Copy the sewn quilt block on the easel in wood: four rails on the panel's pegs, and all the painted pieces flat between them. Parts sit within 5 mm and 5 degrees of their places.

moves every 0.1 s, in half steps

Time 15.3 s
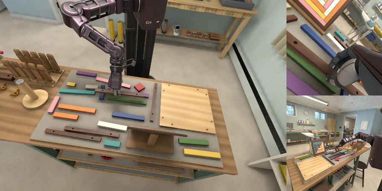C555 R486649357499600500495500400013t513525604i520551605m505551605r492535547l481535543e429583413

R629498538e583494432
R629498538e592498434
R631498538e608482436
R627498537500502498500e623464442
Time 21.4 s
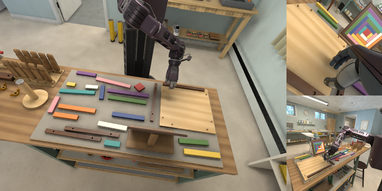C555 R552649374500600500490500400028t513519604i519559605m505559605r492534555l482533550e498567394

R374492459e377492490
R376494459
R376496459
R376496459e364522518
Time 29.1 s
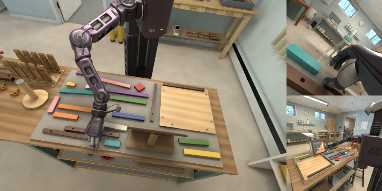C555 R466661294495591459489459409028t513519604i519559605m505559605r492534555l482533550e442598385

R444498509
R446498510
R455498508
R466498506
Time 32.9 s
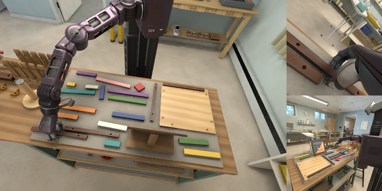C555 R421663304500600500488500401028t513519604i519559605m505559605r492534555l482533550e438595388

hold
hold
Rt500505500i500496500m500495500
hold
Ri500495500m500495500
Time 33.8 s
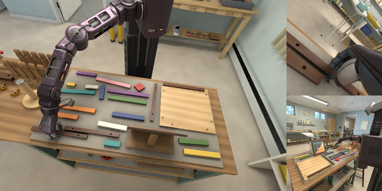C555 R421663304500600500488500401015t513524605i520552606m505552606r492534555l482533550e438595388

Rt501511497i500497499m500496498r500500499l500500499
Rt502518494i499494497m500494496r500500497l501500498
Rt502518493i499492497m500492496
R503490503t502518494i498490497m499490496l501500498
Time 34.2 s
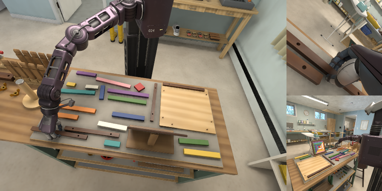C555 R421663304500600500488500401013t513526604i520552605m506552605r492534553l483533548e438596388

R503476503r500500498l500500498
R505458503r500500498l500500498
R511444505i499491497m500491496r500500498l500500498
R513450505
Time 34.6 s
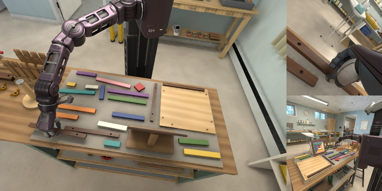C555 R422655304500600500488500401013t513526604i519552605m505551605r492534550l482533546e435591389

R509470504t501518494r500500498l500501498
hold
hold
R501498502r499501499l500501499
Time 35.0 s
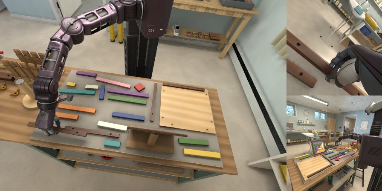C555 R422653304500600500488500401013t513526604i520551605m505551605r492534549l482534544e434589390

R507496506
R530488513500498500500
R560478523500496500500
R594468535500494500500r500501499l500501499
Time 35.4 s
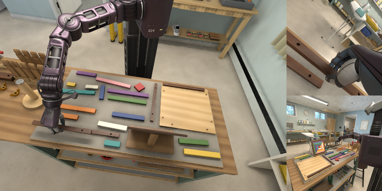C555 R430650307500600500490500401013t513526604i520551605m505551605r491535548l482535544e431587393

R615464543500492500500
R625464545502492499500
R629468544502492499500
R632474541
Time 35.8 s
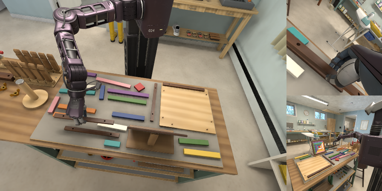C555 R454644315500600501495501400013t513526604i520551605m505551605r491535547l482535543e427583398

R633478539502496499500e519476480
R635482537e531472466
R634484533e541470459
R635490529
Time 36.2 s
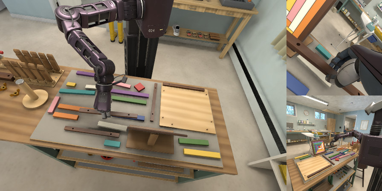C555 R480641322500600501496501400013t513526604i520551605m505551605r491535547l482535543e432579392

R638492523502502500500
R637496519500504500500
R639500513500504498500e593486438
R638502509500504498500
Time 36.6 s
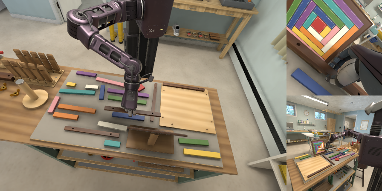C555 R507640325501600502494502400013t513526604i520551605m505551605r491535547l482535543e448576380

R639504503500504498500
R638508499498504500500
R637510496498504500500e626506463
R635514494
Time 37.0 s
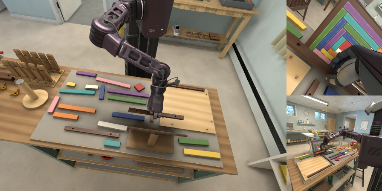C555 R534642324501600502491502400013t513526604i520551605m505551605r491535547l482535543e471576371

R636516490498502500500
R637522488
R633524487
R625528487e632538518
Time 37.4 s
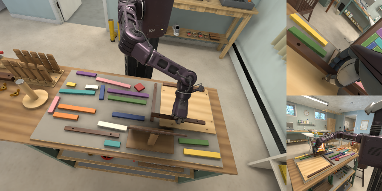C555 R560647321501600502490502400013t513526604i520551605m505551605r491535547l482535543e498582369

R610528488498498500500
R587524488496498499500
R562520490496498499500
R532510494
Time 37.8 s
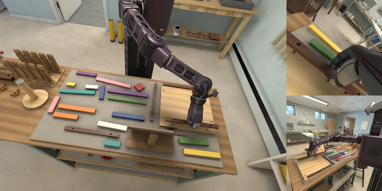C555 R577652319501600501491501400013t513526604i520551605m505551605r491535547l482535543e519590375

hold
hold
hold
hold
hold
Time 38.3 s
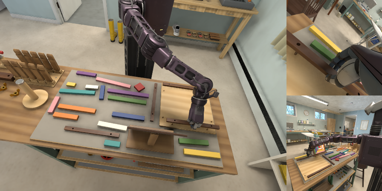C555 R577652319501600500491500400013t513526604i520551605m505551605r491535547l482535543e521591376

R498498501
hold
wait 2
R500500502
R500504502
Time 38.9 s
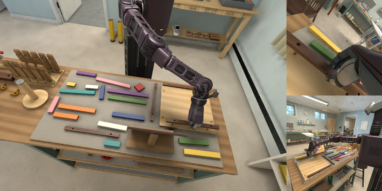C555 R577652319501600500491500400013t513526604i520551605m505551605r491535547l482535543e521591376

R500508502
R500510502
R500512502
R500512500
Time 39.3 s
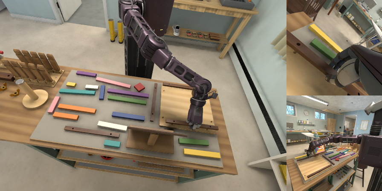C555 R576654318501600500492500400013t513526604i520551605m505551605r491535547l482535543e521592376

R500512500
R500510502
R500508502
R500508502
